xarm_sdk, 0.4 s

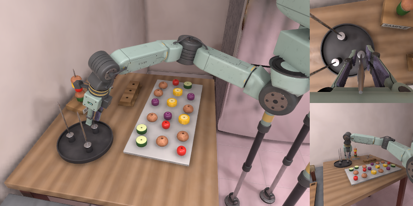R 858 -131 78, 33 -19 -93, -50 -86 0, 24. Base. Camera 730 498 613, -13 -77 -62, -98 18 -2
arm.set_servo_cartesian([857.9, -131.0, 78.2, -180.0, -22.2, -30.2])
arm.set_gripper_position(170)
base.move(0.0, 0.0, 0.0)

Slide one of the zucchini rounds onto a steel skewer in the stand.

arm.set_servo_cartesian([857.8, -130.4, 173.7, -180.3, -22.0, -30.4])
arm.set_gripper_position(319)
base.move(-0.2, 0.2, 0.0)
